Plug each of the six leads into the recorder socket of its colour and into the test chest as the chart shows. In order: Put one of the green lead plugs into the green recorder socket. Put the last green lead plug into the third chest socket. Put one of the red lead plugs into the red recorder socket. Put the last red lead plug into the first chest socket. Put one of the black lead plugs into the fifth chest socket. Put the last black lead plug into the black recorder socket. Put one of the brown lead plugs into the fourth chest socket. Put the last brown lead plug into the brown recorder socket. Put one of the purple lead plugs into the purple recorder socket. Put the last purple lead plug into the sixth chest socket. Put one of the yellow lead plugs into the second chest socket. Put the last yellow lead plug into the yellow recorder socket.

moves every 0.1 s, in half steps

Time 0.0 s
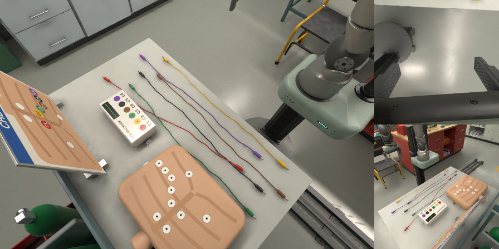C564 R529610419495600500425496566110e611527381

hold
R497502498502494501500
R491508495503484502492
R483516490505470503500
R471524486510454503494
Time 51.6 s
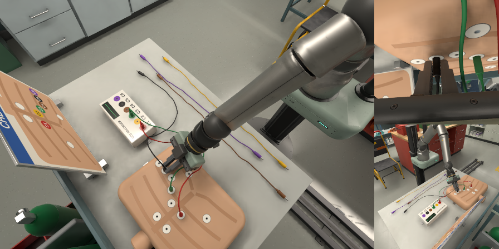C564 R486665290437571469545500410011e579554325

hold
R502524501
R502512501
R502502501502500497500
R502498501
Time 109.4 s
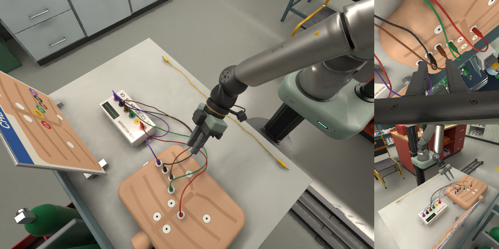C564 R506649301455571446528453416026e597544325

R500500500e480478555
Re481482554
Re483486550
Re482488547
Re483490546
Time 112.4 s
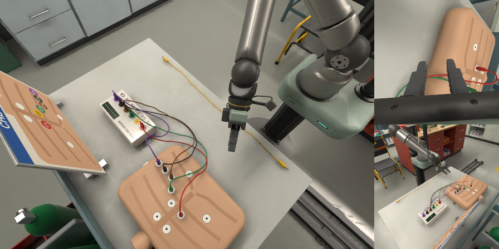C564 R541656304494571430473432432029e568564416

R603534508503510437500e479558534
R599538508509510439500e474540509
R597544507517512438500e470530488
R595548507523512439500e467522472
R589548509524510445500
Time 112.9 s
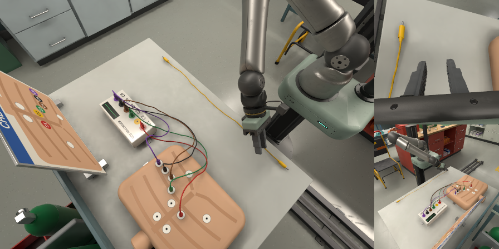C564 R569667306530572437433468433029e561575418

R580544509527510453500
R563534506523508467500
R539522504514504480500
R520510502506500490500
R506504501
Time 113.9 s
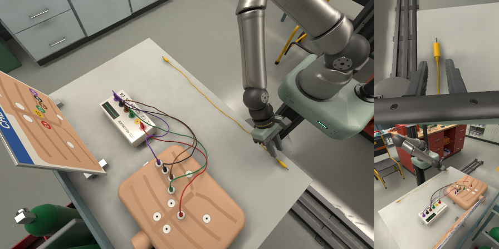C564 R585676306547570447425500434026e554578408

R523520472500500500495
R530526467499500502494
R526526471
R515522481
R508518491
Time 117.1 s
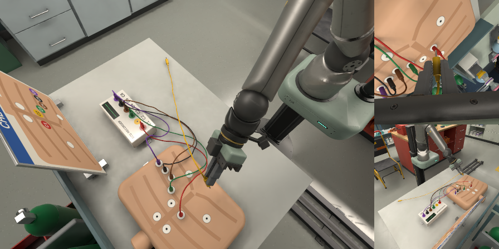C564 R515643275461572443523447418011e579540362

R416488471531492538500
R422504472533494535500
R428522473535494531500
R440536475535494527500
R461554483533494523500
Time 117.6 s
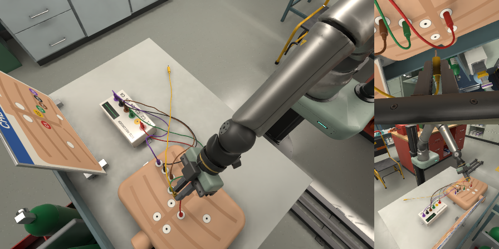C564 R494645266442572461542485410011e585547332

R481564489525496517500
R493562496515498511500
R499550502
R502530501
R501516503
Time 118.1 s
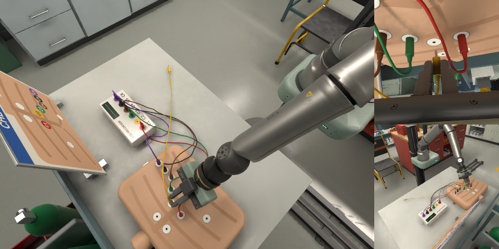C564 R492658265437571468545499411011e590557312

hold
hold
hold
R500506500504500500500
R500512500
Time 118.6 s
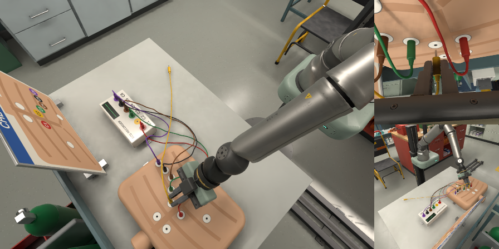C564 R492660265437571469545501411011e590558312

R501514498502500501500
R500514500
R500516500
R500518500
R500524500501500498500
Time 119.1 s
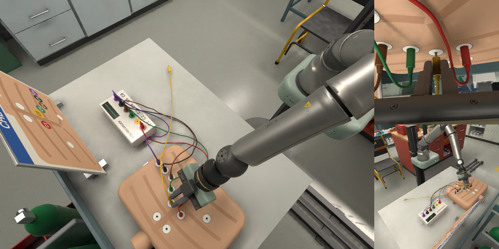C564 R492663265436571469545501411011e591561308

R500530500e497518485
R502530501504500498500
R502536501505500496500
hold
hold
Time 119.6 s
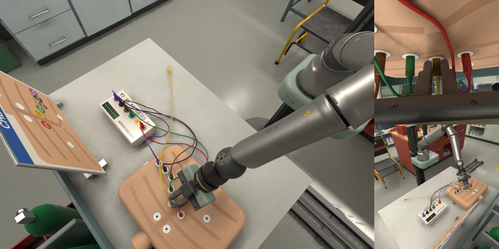C564 R492666265436570469545501411012e592563305

R502510501502500497500
R502498501
R502496501
hold
hold
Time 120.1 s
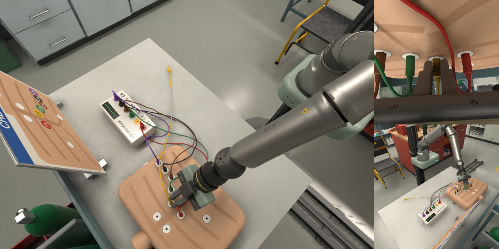C564 R492666265437571470545501411011e591562307

R502494501500500500510
R502494501499500502507
hold
hold
hold
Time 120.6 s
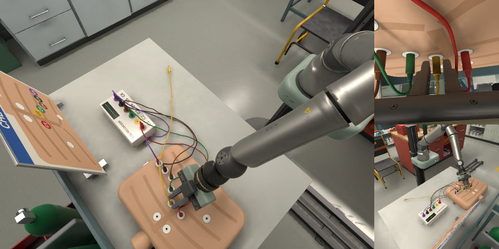C564 R492665265436571469545501411018e592562306

hold
R500502500
hold
hold
R505492503
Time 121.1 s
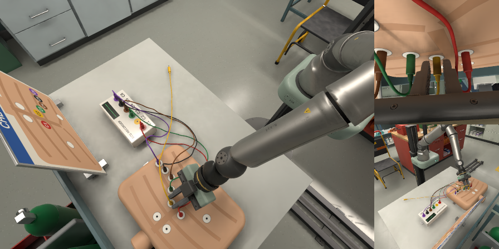C564 R492665265436571469545501411018e592562306

R511478504503500499500
R522458510504500500500
R530444517507500504500
R536434530517498507500
R535432547527496509505
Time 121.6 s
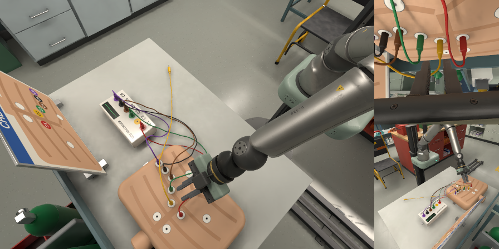C564 R500651271434571476546512412019e600552312

R523444577538494510500
R511460598547492510503
R502472611551492508500
R496480617552494506500e508476530
R490492619554494503500e493486524
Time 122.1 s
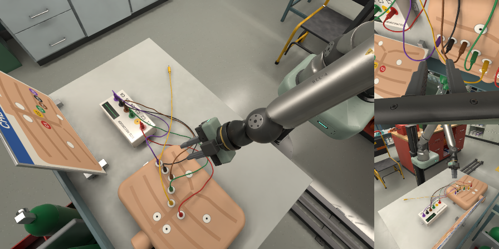C564 R502641300429571503549553431027e608542321

R484506617555492497500e482496515
R481516618553492491500e469504510
R479524619552494486500
R478526616549494482500
R477524618550494477500
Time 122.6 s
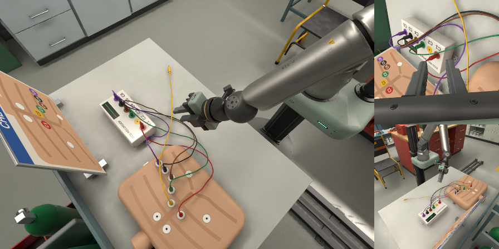C564 R496647333437570534562572467027e599543325

R479524619547494474500
R480526617543494469500
R482530614540494465500
R483536612538494462500
R483546607535492458500
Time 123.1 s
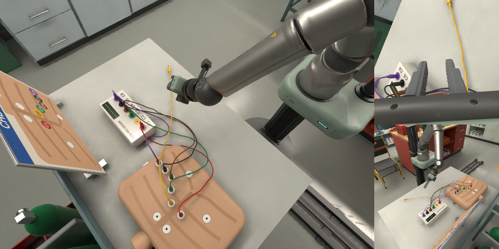C564 R491656365457569559584554498027e581549331

R484554606532492456500
R487560605527494453500
R489560602523494451500
R488556594518494453500
R490550582512496459500
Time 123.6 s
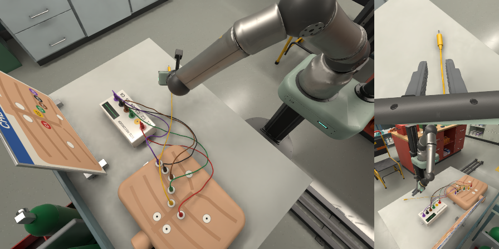C564 R487672393485567572599511511027e559564342

R493534558507498472500
R496518532503498486500
R499506511
R501502503
R500500500
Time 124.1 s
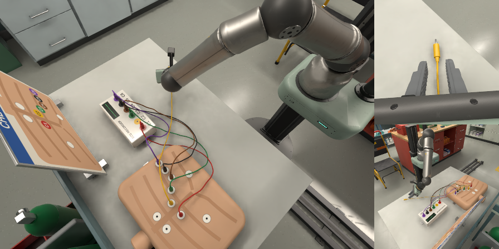C564 R486675399491567574599500512027e553570347

hold
hold
hold
R499506511
R497512521500498500495
R495520536
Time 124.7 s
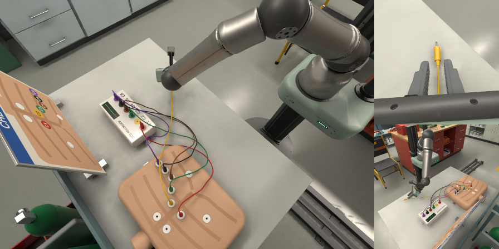C564 R486677402490567574599500513022e552571348

R498526545
R496528539
R498524524500498500500
R499516513
R499510506
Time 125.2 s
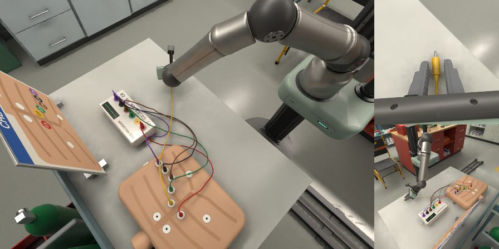C564 R485683410490567574599500514022e549576351

R499506502
R500502500
hold
R500500500500500500479
hold
hold
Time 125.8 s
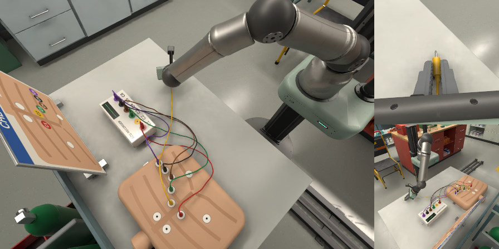C564 R485684410489567574599500514011e548576351

hold
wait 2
R500490500500500504500
R499480497497502510500
R496466486494502519500
R491456474489502531500
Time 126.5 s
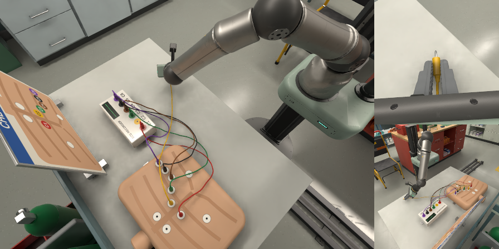C564 R485680409485568572599509513011e551572349

R484450452484502541500
R477450434477504549500
R476448424470506552500
R475448422464506551500
R475450419458506545500
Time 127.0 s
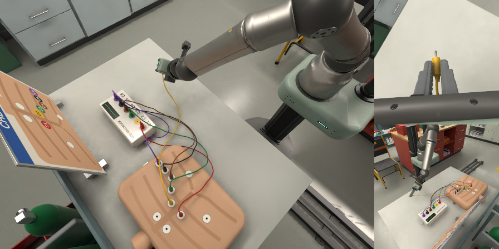C564 R479665391455570556584554500011e565561336

R475452419454506541500
R475456419450508536500
R472460415446508531500
R470464419442508525500
R470466419442508518500
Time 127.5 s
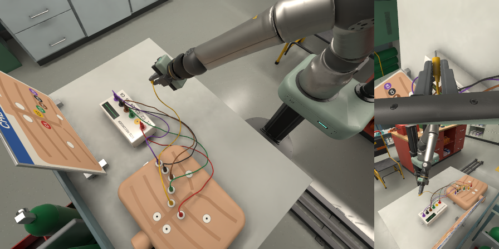C564 R472654368435572525562569462011e575552335

R471466421441508510500
R471468421442506504500
R472476431447506500500
R475488442455506495500
R478498446458506493500
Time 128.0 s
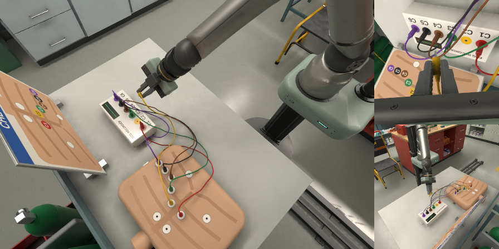C564 R464647348433574492555542428011e572545364

R477516448454506488500
R476536450450508483500
R480550470455506482500
R489560487468504484500
R496558500482502492500
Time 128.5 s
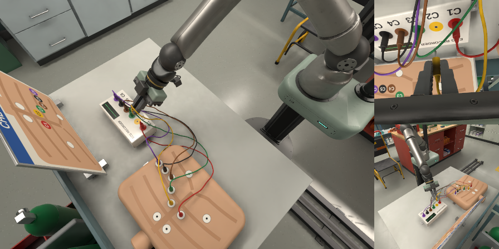C564 R458656338442575467552503415011e559560390

R500552500493500496500
R503534499
R502520501500500500500
hold
hold
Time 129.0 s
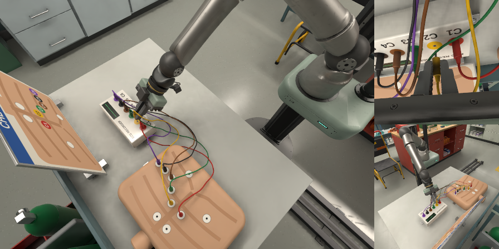C564 R459664338443574464552499415011e555565392

hold
hold
R492494493
R487490490
R488500489
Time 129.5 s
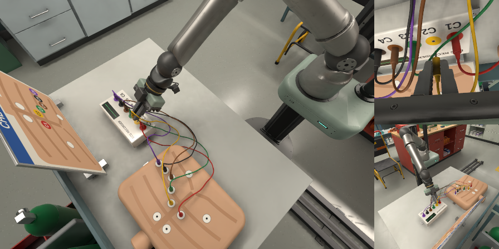C564 R457663336443574464552499415011e555566391

R491510492
R500512500
R509510508
R512506511
R508502509
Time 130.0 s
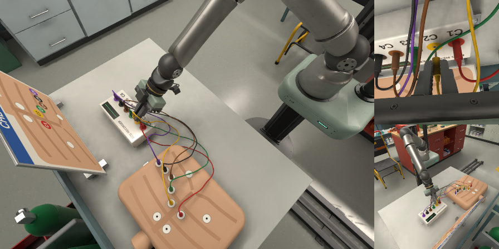C564 R458666337443574464552499415011e554566391

R506500506
hold
hold
R500500500
R500500500500502500500
R500502500500510500500
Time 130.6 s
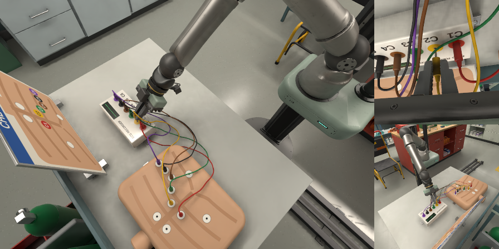C564 R458666338443574465551499414011e555566391

R501502498501518498500
R501502498501528498500
R500500500500536500500
R498498499500532500500
R498496499502524501500
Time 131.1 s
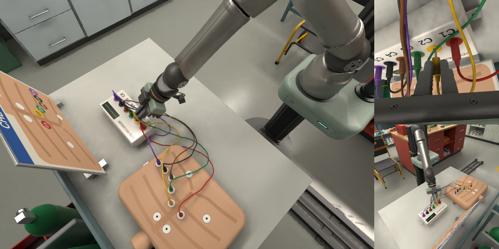C564 R458666338436575481527499404011e558559367

hold
R500500500500504500500
hold
hold
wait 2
R502502501
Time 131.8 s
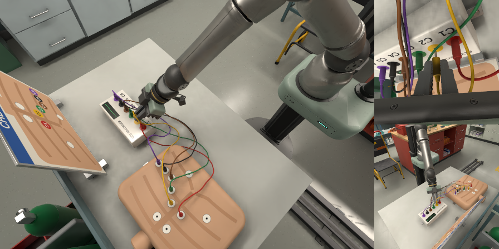C564 R458666338435575484523499403011e559558361

R502506501
R500510500
R501516498
R501520498
R502524501501500498500
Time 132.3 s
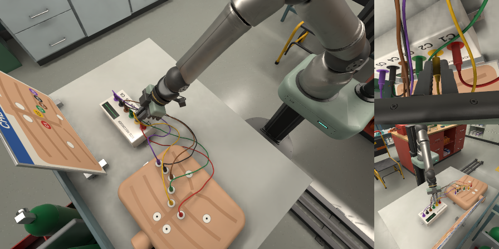C564 R458668338435574484523499403011e558559360

R502528501502500497500
R502530501
R502534501
R502530501
R502524501
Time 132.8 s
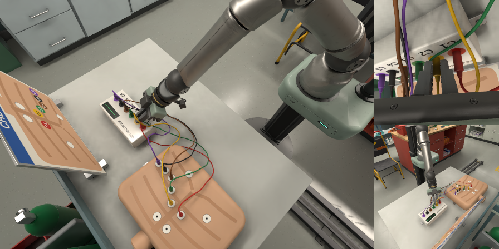C564 R458670338434573484523499403011e557561359

R502514501
R502502501502500497500
R502498501
hold
hold
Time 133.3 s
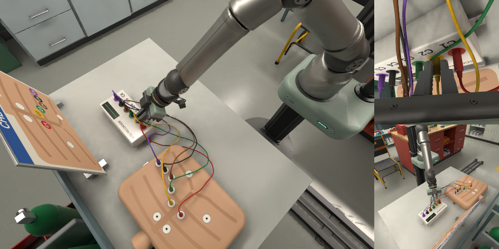C564 R458670338435574484523499403011e557561359

R502498501501500498510
R502498501500500500507
R502498501500500500500
hold
hold
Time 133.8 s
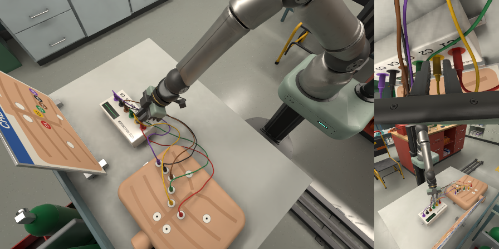C564 R459670338435574484523499403018e557560359

hold
R504494500
R511484501
R519470504
R528460507500500500506
R542450510
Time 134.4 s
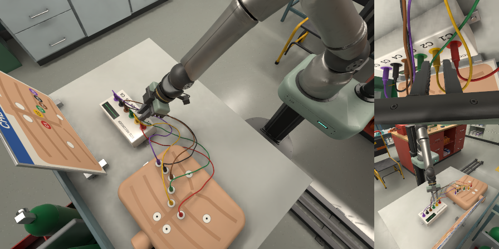C564 R463664339435574484523500403024e562555360

R552444513500500500506
R562438517
R571438517500500500507
R571440517
R565444516501500498503
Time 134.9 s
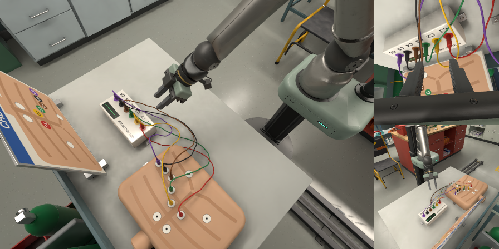C564 R480647343435574484523500403037e581539365

R548458513
R531474506
R514490503
hold
hold
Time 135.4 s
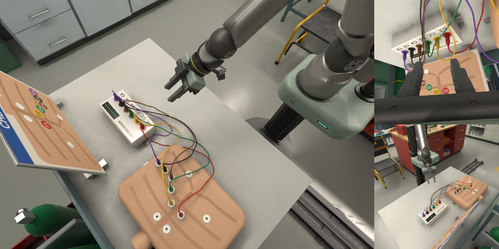C564 R488640345435575484523500403040e590534368

R498500499
hold
hold
hold
hold
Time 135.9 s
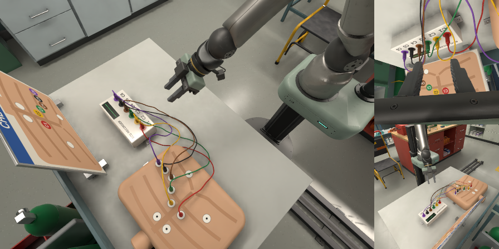C564 R488640345435575484523500403040e590534368

hold
hold
hold
hold
hold
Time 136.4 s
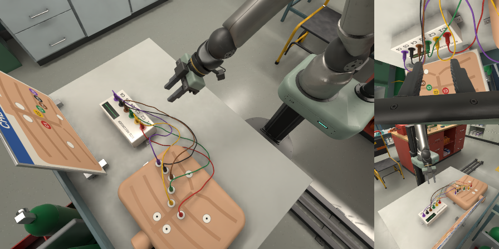C564 R488640345435575484523500403040e590534368

done
